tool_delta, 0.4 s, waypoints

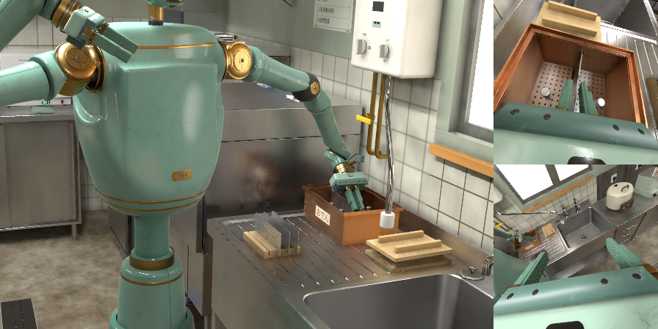R -231 138 1322, 86 51 6, 5 4 -100, 110. L 384 676 1996, 26 65 -72, -94 -1 -35, 13. Base. Camera 1656, 1 26 96, 100 -4 0

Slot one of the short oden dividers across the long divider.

L537511473 B500500500
